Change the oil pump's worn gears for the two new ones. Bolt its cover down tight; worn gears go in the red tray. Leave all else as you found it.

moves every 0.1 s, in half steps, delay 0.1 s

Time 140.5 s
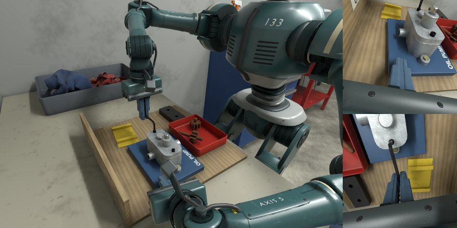C531 R477579385499600500419499441004e467511457 L493596338466544583593502537000e583561311

R512502504500528500500
R513504505500532500500
R516504504500538500500
R518504505501540498500e502490501
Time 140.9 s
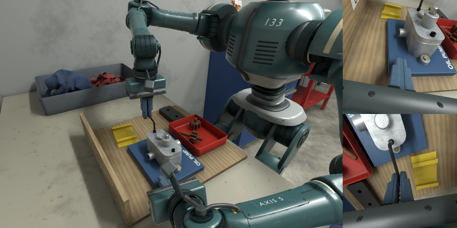C531 R479579386498600501409498459004e467510458 L493596338466544583593502537000e583561311

R519504503501540498500
R520502502501540498500
R521502500501540498500
R519502499500540500500
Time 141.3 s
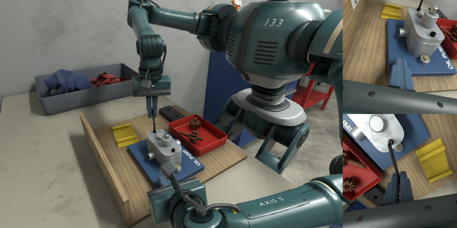C531 R484579388498600501401498489004e468508457 L493596338466543583593502537000e583561311

R520502497500542500500
R521502495499542497500
R520502493499540497500
R520502493500542500500
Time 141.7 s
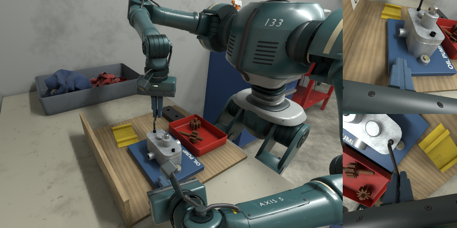C531 R488579388499600501401499514004e468508457 L493596338466544583593502537000e583561311

R519502490500542500500
R519502490499542497500
R518502487499542497500e506490485
R519502485500542500500
